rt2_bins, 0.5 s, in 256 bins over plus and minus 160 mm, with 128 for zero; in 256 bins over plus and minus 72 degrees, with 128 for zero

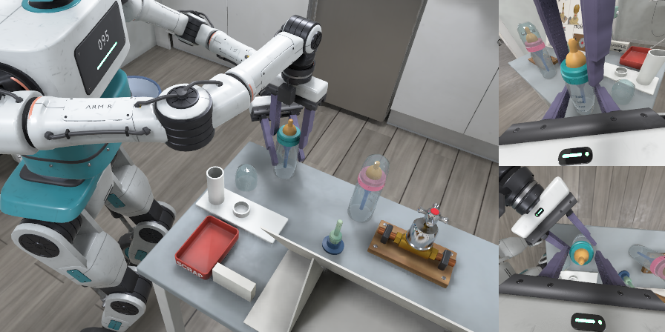R 521 61 129, 0 0 -100, 89 -46 0, 67. L 525 54 63, 33 -84 -44, -93 -37 0, 57. Base. Camera 513 -672 773, -8 69 -72, 99 14 2

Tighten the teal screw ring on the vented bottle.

0 128 129 128 128 128 233 121 128 128 128 128 128 128 151 128 128 128
